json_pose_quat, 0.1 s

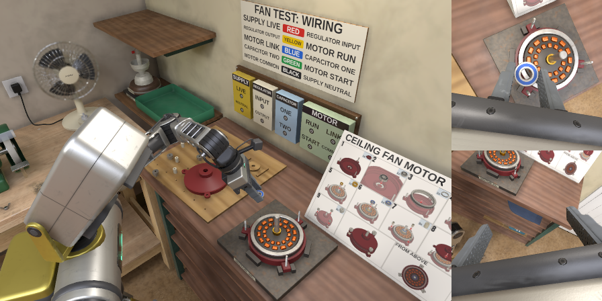R 269 -259 263, 66 46 -59, 74 -52 42, 110. L 472 135 165, 50 -11 -86, -21 -98 0, 33. Base. Camera 267 -515 831, 15 78 -60, 97 -24 -7
{"right": {"position": [0.269, -0.259, 0.263], "rotation": [0.014, -0.746, -0.490, -0.451], "gripper": 0.110}, "left": {"position": [0.472, 0.135, 0.165], "rotation": [0.027, 0.958, -0.104, 0.265], "gripper": 0.033}, "base": [0.000, 0.000, 0.000]}

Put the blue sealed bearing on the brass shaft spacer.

{"right": {"rotation": [0.015, -0.746, -0.490, -0.452]}, "left": {"position": [0.473, 0.093, 0.167], "rotation": [0.034, 0.955, -0.129, 0.266], "gripper": 0.027}}
